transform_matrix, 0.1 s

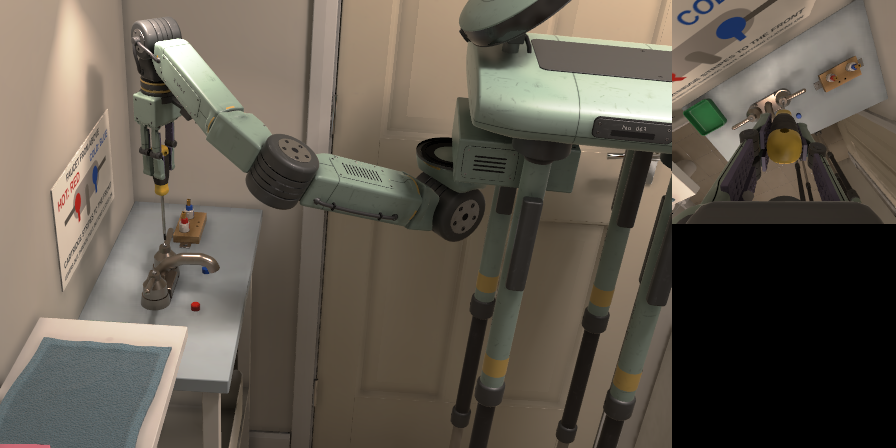R 768 -20 247, 0 0 -100, -41 -91 0, 31. Camera 331 1394 954, 6 -87 -49, -99 -10 6
matrix: 0.914 -0.405 0.000 0.768 -0.405 -0.914 -0.001 -0.020 0.001 0.001 -1.000 0.247; gripper: 0.031

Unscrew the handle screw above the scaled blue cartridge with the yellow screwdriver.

matrix: 0.915 -0.403 0.003 0.768 -0.403 -0.915 -0.003 -0.019 0.004 0.002 -1.000 0.243; gripper: 0.021
